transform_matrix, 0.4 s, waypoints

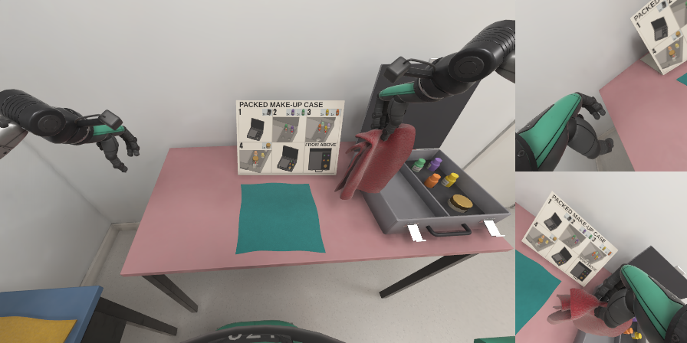R 487 -319 340, -1 -1 -100, 100 -1 -1, 7, tips 7 25 124, 20 46 124, 2 48 126, -13 49 123, -28 49 109. L 498 322 262, 0 0 -100, -100 1 0, 45, tips 15 -17 124, 23 -77 125, 6 -76 125, -10 -41 65, -22 -39 59. Base. Head -3 44. Camera 96 -2 614, 69 -4 -72, -5 -100 0
right matrix: 0.006 1.000 -0.012 0.487 1.000 -0.006 -0.011 -0.319 -0.011 -0.011 -1.000 0.340; gripper: 0.007; thumb: 0.007 0.025 0.124; index: 0.020 0.046 0.124; middle: 0.002 0.048 0.126; ring: -0.013 0.049 0.123; little: -0.028 0.049 0.109
left matrix: -0.006 -1.000 0.003 0.498 -1.000 0.006 -0.005 0.322 0.005 -0.003 -1.000 0.262; gripper: 0.045; thumb: 0.015 -0.017 0.124; index: 0.023 -0.077 0.125; middle: 0.006 -0.076 0.125; ring: -0.010 -0.041 0.065; little: -0.022 -0.039 0.059
base: 0.000 0.000 0.000
head: -0.052 0.769

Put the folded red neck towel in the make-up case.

right matrix: 0.009 1.000 -0.012 0.487 1.000 -0.009 -0.009 -0.320 -0.009 -0.012 -1.000 0.340; gripper: 0.000; thumb: 0.019 0.060 0.111; index: 0.019 0.031 0.116; middle: 0.005 0.038 0.120; ring: -0.013 0.047 0.122
left matrix: -0.006 -1.000 0.003 0.498 -1.000 0.006 -0.003 0.320 0.003 -0.003 -1.000 0.262; gripper: 0.046; thumb: 0.015 -0.017 0.125; ring: -0.010 -0.041 0.066
base: -0.003 -0.097 0.002
head: -0.053 0.768
